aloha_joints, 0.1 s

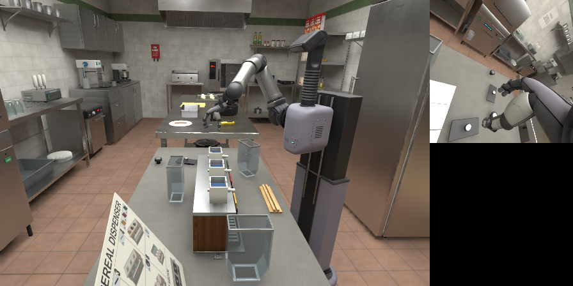R joints 164 24 30 118 -72 -74 113, 444 -167 266, 1 -2 -100, 57 -82 3, 58, tips 13 4 105, 20 74 105, 5 75 106, -8 34 55. Torso joints 733. Base. Camera 859 824 563, -38 -87 -33, -92 39 2
[2.867, 0.416, 0.523, 2.066, -1.259, -1.283, 1.965, 0.72, 0.013, 0.004, 0.105, 0.020, 0.074, 0.105, 0.005, 0.075, 0.106, -0.008, 0.034, 0.055, 0.733, 0.000, 0.000, 0.000]

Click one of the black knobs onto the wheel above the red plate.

[2.896, 0.748, 0.484, 2.135, -1.530, -1.216, 1.618, 0.72, 0.013, 0.004, 0.104, 0.020, 0.074, 0.105, 0.005, 0.075, 0.106, -0.008, 0.034, 0.056, 0.733, 0.000, 0.000, 0.000]
